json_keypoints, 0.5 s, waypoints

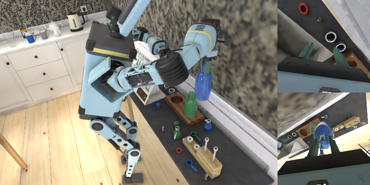R 503 -237 423, 0 0 -100, 4 -100 0, 33. L 381 217 93, -10 -5 -99, 75 -66 -4, 67. Base. Camera 141 -1027 941, 2 80 -61, 99 -11 -11
{"right": {"points": [503.1, -236.8, 542.7, 501.9, -210.8, 422.6, 504.0, -263.8, 422.8]}, "left": {"points": [393.0, 223.9, 212.7, 413.3, 188.9, 91.7, 348.2, 245.7, 95.3]}, "base": [0.0, 0.0, 0.000]}

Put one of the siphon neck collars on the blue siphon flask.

{"right": {"points": [462.9, -94.6, 533.3, 462.5, -84.1, 413.4, 463.3, -104.1, 413.3]}, "left": {"points": [402.7, 211.2, 179.1, 425.6, 175.5, 58.8, 379.8, 249.0, 59.5]}, "base": [0.1, 0.0, 0.000]}
